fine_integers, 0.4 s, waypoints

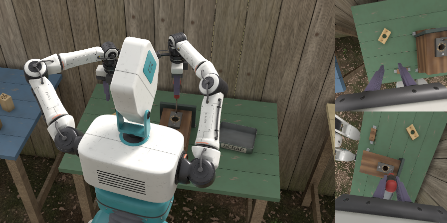R 550 -10 294, 1 0 -100, 97 26 1, 29. L 450 250 257, 0 0 -100, 13 -99 0, 50. Base. Camera -804 -384 1489, 69 21 -69, 30 -95 0
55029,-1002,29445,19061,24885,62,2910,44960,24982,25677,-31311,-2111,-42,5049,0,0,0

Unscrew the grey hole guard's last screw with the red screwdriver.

55030,-987,29041,6746,30686,-68,0,44995,24983,25669,-31308,-2109,-27,5049,3,1,0
